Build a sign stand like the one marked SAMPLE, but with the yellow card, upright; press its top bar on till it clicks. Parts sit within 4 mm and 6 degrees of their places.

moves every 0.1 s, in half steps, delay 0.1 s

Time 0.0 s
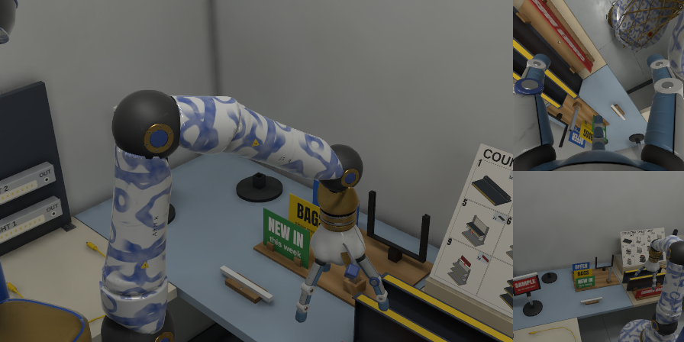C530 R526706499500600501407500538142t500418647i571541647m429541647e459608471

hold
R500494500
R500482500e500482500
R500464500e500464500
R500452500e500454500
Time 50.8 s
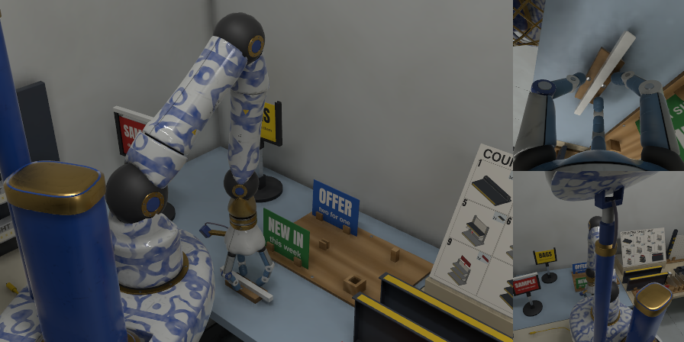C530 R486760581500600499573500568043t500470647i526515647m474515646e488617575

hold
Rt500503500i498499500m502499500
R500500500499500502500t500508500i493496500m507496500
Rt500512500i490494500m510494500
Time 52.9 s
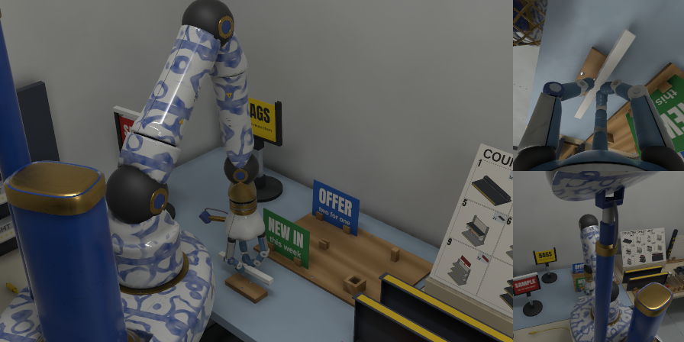C530 R486752587499600500572501569007t500485644i506508642m496508641e469610582

R498430589498496499500
R496434591
R497434593498496499500
R497436593e450502508
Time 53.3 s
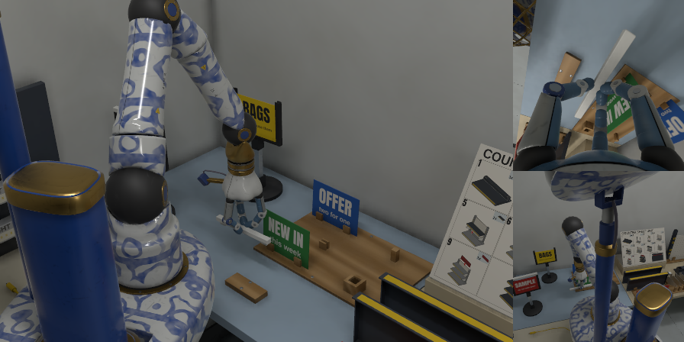C530 R484737606499600499571501571007t500485644i506508642m496508641e447606586

R497436593498496501500e461506511
R497438593e474510511
R499436594499498502500e482512511
R497436593499498502500
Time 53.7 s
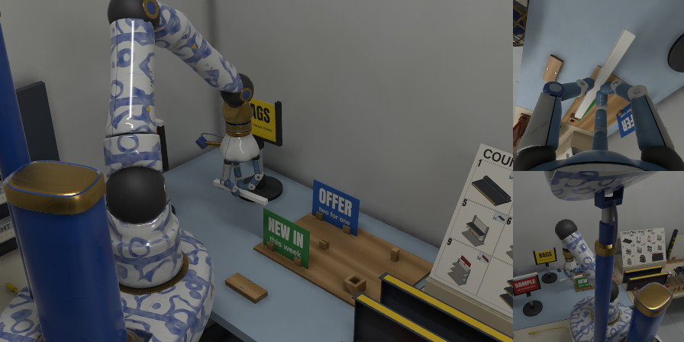C530 R483724625498600498569503572007t500485644i506508642m496508641e438607587

R497438593500496500500
R497440593500496500500
R498438596
R499438594499498502500
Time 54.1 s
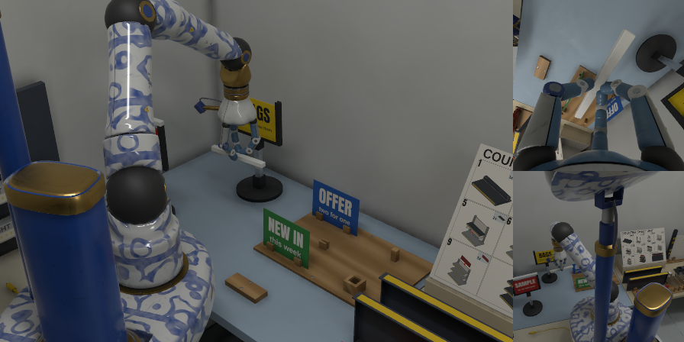C530 R483710644498600497567504574007t500485644i506508642m496509641e436610591

R497438593499496502500
R497440593
R498444589501498502500
R499448585501498502500
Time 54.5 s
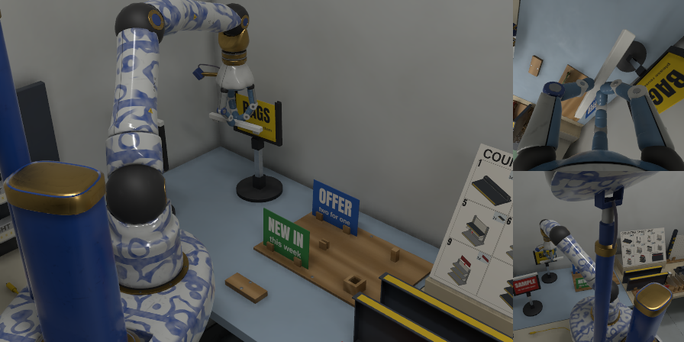C530 R482696663497600496566505575007t500485644i506508642m496509641e440618598

R501460565
R500470548
R502484528
hold
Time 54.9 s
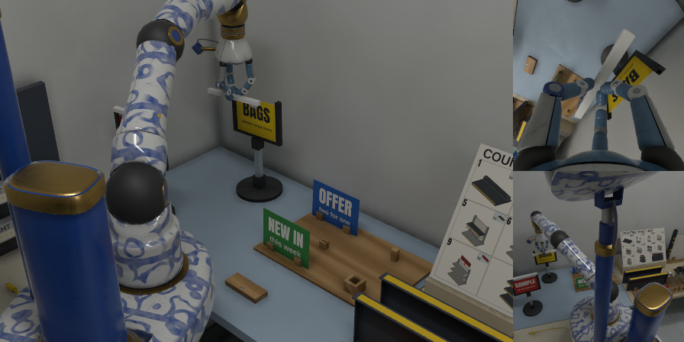C530 R481687677497600496565505576007t500485644i506508642m496509641e448630606

hold
hold
hold
B505497500
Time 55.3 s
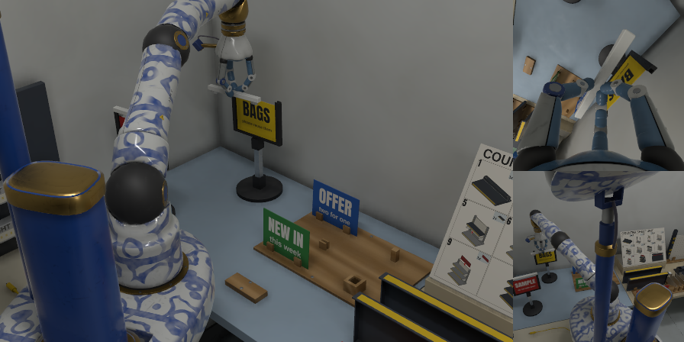C530 R481686678497600496565505576007t500485644i506508642m496509641e450631607

B514492499
B523487499
B528484499
B528484499
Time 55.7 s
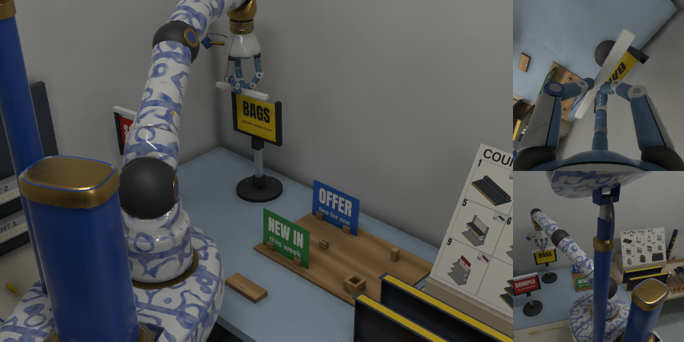C530 R488687683496600497565505576007t500485644i506508642m496509641e454631610

B524486499
B517491499
hold
hold
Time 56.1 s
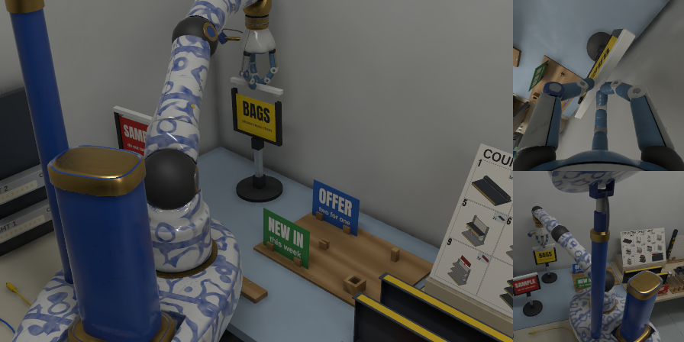C530 R496687689496600496565505576007t500485644i506508642m496509641e463631618

hold
hold
hold
hold
